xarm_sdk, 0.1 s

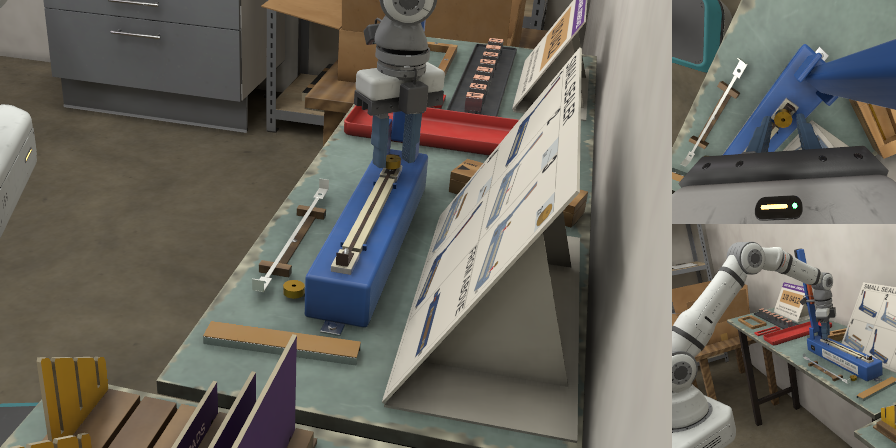R 707 -77 91, -1 0 -100, 92 38 -1, 36. Base. Camera 506 -1198 592, 10 88 -47, 100 -9 4
arm.set_servo_cartesian([706.5, -77.4, 91.2, -179.7, -0.3, 112.5])
arm.set_gripper_position(275)
base.move(0.0, 0.0, 0.0)

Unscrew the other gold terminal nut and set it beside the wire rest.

arm.set_servo_cartesian([703.6, -77.6, 90.9, -179.7, -0.3, 83.5])
arm.set_gripper_position(315)
